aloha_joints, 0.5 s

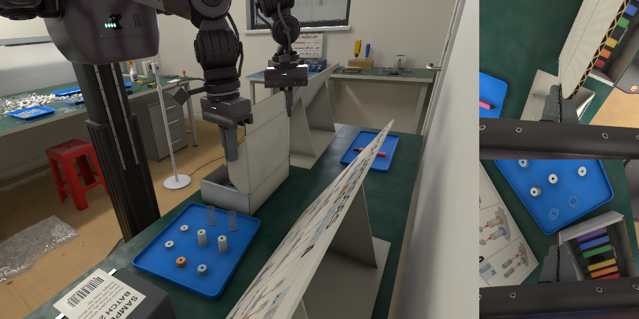R joints 98 11 -119 64 -65 17 -112, 604 -91 981, 6 1 -100, -97 22 -5, 2. L joints 104 26 -122 78 -66 14 -104, 581 179 996, 5 1 -100, -91 -41 -5, 2. Torso joints 822. Base. Camera 954 -471 1232, -58 67 -46, 78 63 -6
[1.808, 0.449, -2.124, 1.354, -1.144, 0.252, -1.807, 0.02, 1.718, 0.194, -2.085, 1.117, -1.141, 0.295, -1.950, 0.02, 0.822, 0.000, 0.000, 0.000]

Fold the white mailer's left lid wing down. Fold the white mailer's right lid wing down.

[1.734, 0.535, -1.972, 1.486, -1.206, 0.068, -1.093, 0.00, 1.642, 0.302, -1.905, 1.309, -1.209, 0.057, -1.222, 0.00, 0.822, 0.000, 0.000, 0.000]
